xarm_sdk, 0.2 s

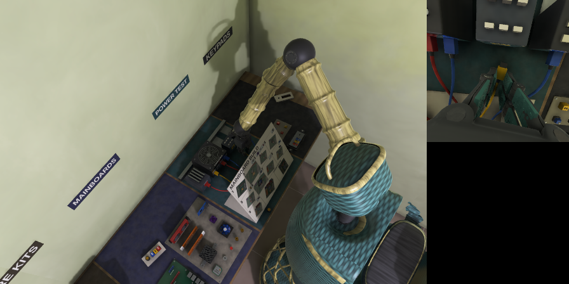R 635 -222 52, -1 0 -100, -6 -100 0, 16. Base. Camera 88 414 1513, 42 -33 -85, -75 -65 -11
arm.set_servo_cartesian([635.2, -222.5, 52.5, -179.9, 0.4, -3.7])
arm.set_gripper_position(119)
base.move(0.0, 0.0, 0.0)

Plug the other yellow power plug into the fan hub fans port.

arm.set_servo_cartesian([640.0, -226.1, 53.2, -179.9, 0.4, 3.8])
arm.set_gripper_position(3)
